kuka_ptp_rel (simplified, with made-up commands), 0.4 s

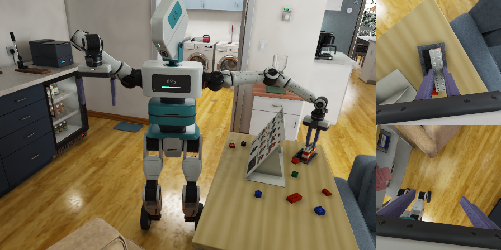R joints -21 135 40 97 -48 94 -147, 407 -303 394, 0 0 -100, 0 -100 0, 128. L joints 43 101 -83 48 -55 68 -99, 150 803 83, -1 1 -100, 64 77 0, 26. Torso joints 348. Base. Camera 1542 114 812, -91 -1 -41, -3 100 3

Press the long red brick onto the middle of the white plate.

L: PTP_REL {A1 -0.12, A2 0.61, A3 1.29, A4 0.79, A5 -0.99, A6 0.67, A7 0.49}
L: GRIP(46.7)
